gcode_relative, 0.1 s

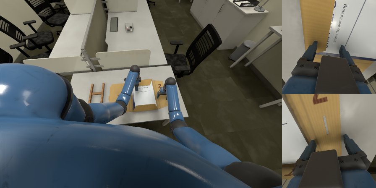R 531 -39 21, -2 4 -100, 45 -89 -4, 94. L 543 234 31, -3 -1 -100, -89 -45 3, 76. Base. Camera 89 21 809, 44 16 -88, 34 -94 0

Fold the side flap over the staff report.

T1 G91 G1 X-0.2 Y0.9 Z-2.6
T2 G91 G1 X0.0 Y0.0 Z0.0 A0.0 B0.0 C0.0 S76.0
